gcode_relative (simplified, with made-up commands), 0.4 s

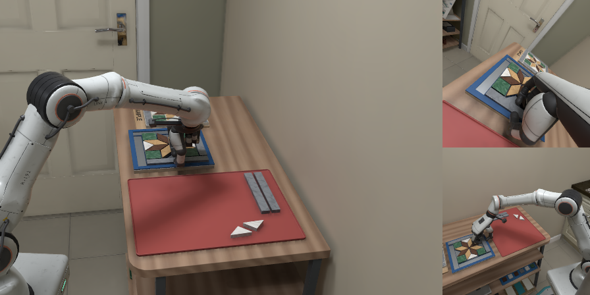R 446 537 21, 0 0 -100, -22 97 0, 11, tips 25 44 155, 25 88 157, 9 64 89, -14 60 80, -31 60 72. Base. Camera 520 -858 891, 4 86 -50, 100 -1 6

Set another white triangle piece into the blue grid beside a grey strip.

G91 G1 X-0.1 Y0.3 Z3.4 A0.0 B0.0 C0.0 S12.2
M100 (index) -0.9 0.9 0.0
M100 (middle) -1.0 -0.7 11.7
M100 (ring) 0.2 -2.6 8.8
M100 (little) 0.4 -1.9 6.5
